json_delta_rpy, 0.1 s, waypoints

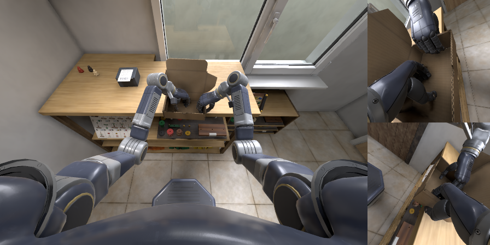R 521 -119 817, -1 0 -100, 3 100 0, 4, tips 15 41 122, 20 60 125, 4 60 123, -12 60 120, -28 59 110. L 558 14 818, -2 5 -100, -47 88 5, 42, tips 15 -19 124, 21 -76 125, 4 -75 125, -13 -76 122, -27 -77 109. Base. Head 0 58. Camera 99 0 1377, 53 0 -85, 0 -100 0

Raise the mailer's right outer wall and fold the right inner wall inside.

{"right": {"position": {"x": 1.0, "y": 0.8, "z": -0.7}, "rotation": {"roll": 0.1, "pitch": -0.1, "yaw": 0.2}, "grip": 0.09, "thumb": {"thumb_x": -0.3, "thumb_y": -3.1, "thumb_z": 0.2}, "index": {"index_x": 0.4, "index_y": 3.5, "index_z": -0.2}, "middle": {"middle_x": -0.1, "middle_y": 3.6, "middle_z": 0.1}, "ring": {"ring_x": -0.3, "ring_y": 3.9, "ring_z": 0.1}, "little": {"little_x": 0.1, "little_y": 4.8, "little_z": 0.0}}, "left": {"position": {"x": -2.5, "y": 1.2, "z": -13.9}, "rotation": {"roll": 1.5, "pitch": 0.9, "yaw": 0.6}, "grip": 0.52, "thumb": {"thumb_x": 0.1, "thumb_y": -0.4, "thumb_z": 0.0}, "index": {"index_x": 1.2, "index_y": -14.1, "index_z": 1.5}, "middle": {"middle_x": -1.0, "middle_y": 0.0, "middle_z": 0.0}, "ring": {"ring_x": 0.1, "ring_y": 1.7, "ring_z": 0.0}, "little": {"little_x": -0.2, "little_y": -0.7, "little_z": 0.5}}, "base": {"forward": 0.5, "left": 0.0, "turn_left": 0.0}, "head": {"pan": -0.1, "tilt": -0.1}}
